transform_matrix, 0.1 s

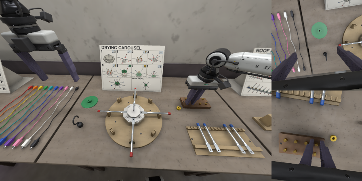R 461 -342 827, 0 0 -100, 12 99 0, 19. L 492 289 1008, 0 0 -100, -11 -99 0, 128. Base. Camera 153 -6 1230, 73 -6 -68, -8 -100 0
right matrix: -0.993 0.116 0.000 0.461 0.116 0.993 -0.003 -0.342 -0.001 -0.003 -1.000 0.827; gripper: 0.019
left matrix: 0.994 -0.113 -0.002 0.492 -0.113 -0.994 0.000 0.289 -0.002 0.000 -1.000 1.008; gripper: 0.128
base: 0.000 0.000 0.000

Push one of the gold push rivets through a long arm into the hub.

right matrix: -0.993 0.116 0.002 0.461 0.116 0.993 -0.003 -0.343 -0.003 -0.002 -1.000 0.818
